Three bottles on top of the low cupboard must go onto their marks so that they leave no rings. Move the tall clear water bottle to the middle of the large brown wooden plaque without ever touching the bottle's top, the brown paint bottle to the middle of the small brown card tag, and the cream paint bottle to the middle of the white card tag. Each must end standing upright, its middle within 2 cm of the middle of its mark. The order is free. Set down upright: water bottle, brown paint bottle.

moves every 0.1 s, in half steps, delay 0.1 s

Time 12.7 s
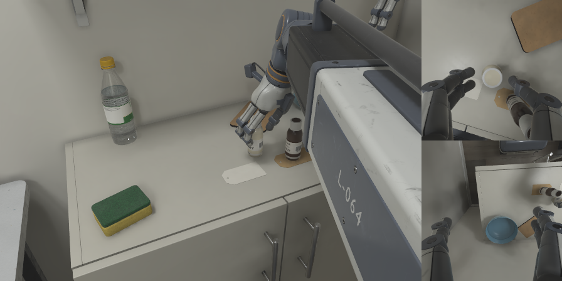C534 R596546421500600499407500462126t500425646i512574647m488574647e599491397 L522598401479594527580500560052t500535646i512466647m488466647e533538359

L495516503t500494500i500505500m500506500
L499506501t500494500i500506500m500506500
Lt500494500i500506500m500506500
Lt500494500i500506500m500506500
L500498497t500494500i500506500m500506500
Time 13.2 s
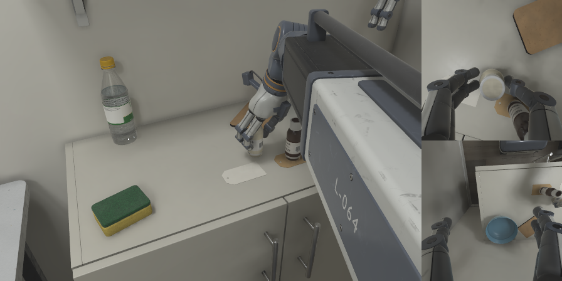C534 R596546421500600499407500462126t500425646i512574647m488574647e599491397 L521601402479594527580500560036t500527646i512473647m488474647e532542360

Lt500494500i500506500m500506500
Lt500494500i500506500m500506500
Lt500499500i500501500m500506500
Lt500495498i500504499m500503499
Lt500491496i500507497m500506497
Lt500486495i500509497m500508497
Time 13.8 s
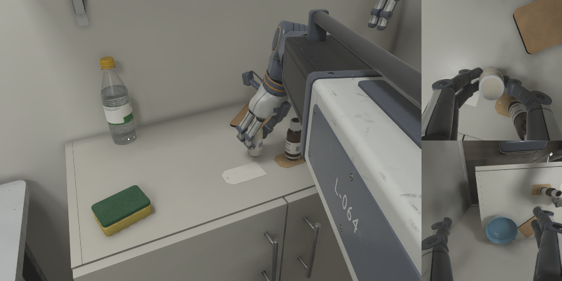C534 R596546421500600499407500462126t500425646i512574647m488574647e599491397 L521601402479594527580500560027t500523646i512478647m488479647e532542360

Lt500488496
Lt500488496i500509497m500509497
hold
L500488497
L498480496
L495470490
